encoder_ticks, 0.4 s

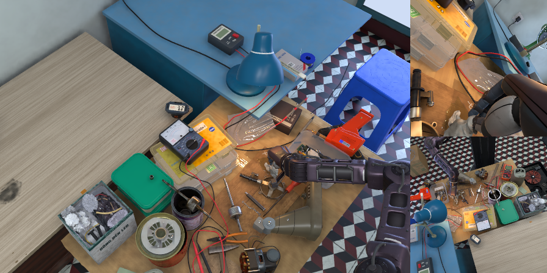R joints 47 79 -73 103 28 -54 72, 467 -440 78, 4 -18 -98, 91 -41 11, 0, tips 11 38 102, 17 45 106, 3 46 104, -10 40 102, -24 42 92. Torso joints 540. Camera 246 240 1244, 33 -44 -84, -76 -65 4
2586,2945,1222,3225,2365,1437,2873,0,11,38,102,17,45,106,3,46,104,-10,40,102,-24,42,92,540

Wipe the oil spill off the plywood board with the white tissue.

2589,2941,1225,3223,2370,1430,2876,1,14,46,98,17,36,102,3,44,103,-10,40,102,-23,42,92,540
